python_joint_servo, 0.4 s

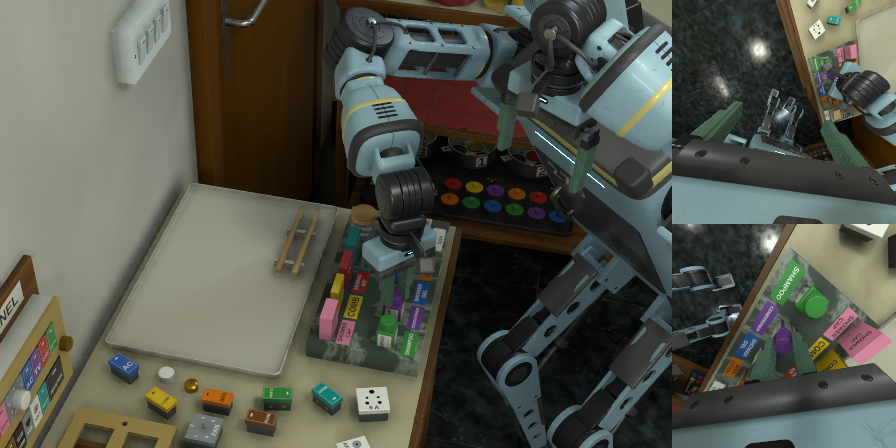R joints 140 14 -109 97 -73 75 163, 484 -18 81, 0 0 -100, 100 8 0, 23. L joints 170 32 -88 88 133 -115 80, 399 159 434, 0 -1 -100, 22 -98 1, 110. Torso joints 337. Base. Camera 1214 968 1255, -40 -65 -64, -86 51 3
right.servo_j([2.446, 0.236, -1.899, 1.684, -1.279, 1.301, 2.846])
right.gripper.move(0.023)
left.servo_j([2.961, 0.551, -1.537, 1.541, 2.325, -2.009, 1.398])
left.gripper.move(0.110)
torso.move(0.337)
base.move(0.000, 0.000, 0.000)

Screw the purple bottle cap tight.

right.servo_j([2.445, 0.234, -1.899, 1.678, -1.278, 1.302, 2.851])
right.gripper.move(0.017)
